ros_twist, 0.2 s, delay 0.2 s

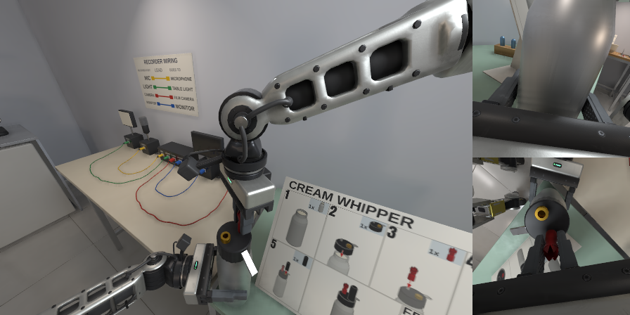R 341 -49 242, 0 0 -100, 96 29 0, 20. L 331 -48 80, -15 -99 1, -99 15 0, 78. Base. Camera 130 -11 499, 88 -11 -47, -12 -99 0

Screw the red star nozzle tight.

right_twist: {linear: {x: 0.002, y: 0.000, z: 0.000}, angular: {x: 0.01, y: 0.00, z: 0.42}}
right_gripper: {position: 0.038}
left_twist: {linear: {x: 0.000, y: 0.000, z: 0.000}, angular: {x: 0.00, y: 0.00, z: 0.00}}
left_gripper: {position: 0.068}
cmd_vel: {linear: {x: 0.000, y: 0.000}, angular: {z: 0.00}}
